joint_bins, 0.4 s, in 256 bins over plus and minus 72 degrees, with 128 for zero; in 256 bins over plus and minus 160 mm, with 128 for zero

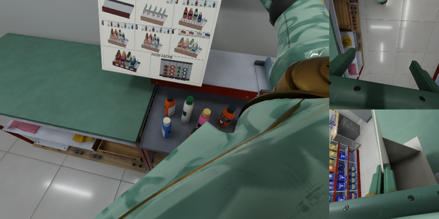R joints 86 68 -63 68 -80 93 -47, 548 -412 1271, 43 71 -56, 48 -70 -53, 3. L joints 168 67 -131 108 -113 142 -173, 325 379 1350, 1 0 -100, -43 90 0, 110. Torso joints 430. Base. Head -41 56. Camera 91 -47 1454, 42 -36 -83, -66 -75 0

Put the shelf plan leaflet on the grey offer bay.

126 142 128 123 129 144 106 0 128 128 128 128 128 128 128 255 128 128 128 128 128 128
